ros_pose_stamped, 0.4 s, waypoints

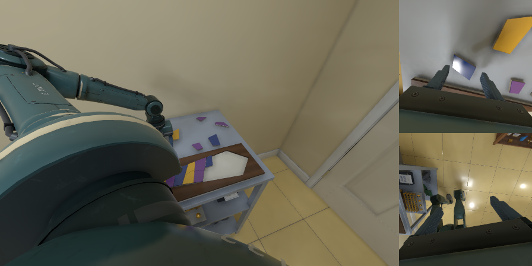R 320 -266 296, 0 0 -100, 0 -100 0, 110. L 229 522 43, 0 0 -100, 96 -28 0, 72. Base. Head 52 40. Camera 82 67 502, 48 60 -64, 78 -62 0
right_pose: {position: {x: 0.3196, y: -0.2662, z: 0.2960}, orientation: {x: -1.000, y: 0.000, z: 0.000, w: 0.001}}
right_gripper: {position: 0.1100}
left_pose: {position: {x: 0.2289, y: 0.5224, z: 0.0434}, orientation: {x: 0.800, y: 0.600, z: 0.000, w: 0.001}}
left_gripper: {position: 0.0721}
base: {forward: 0.0000, left: 0.0000, turn_left: 0.000}
head: {pan: 0.901, tilt: 0.699}

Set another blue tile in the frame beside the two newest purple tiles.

right_pose: {position: {x: 0.3198, y: -0.2662, z: 0.2960}, orientation: {x: -1.000, y: 0.000, z: 0.000, w: 0.001}}
left_pose: {position: {x: 0.2269, y: 0.5270, z: 0.0381}, orientation: {x: 0.788, y: 0.616, z: 0.000, w: -0.001}}
base: {forward: -0.0001, left: -0.0002, turn_left: 0.000}
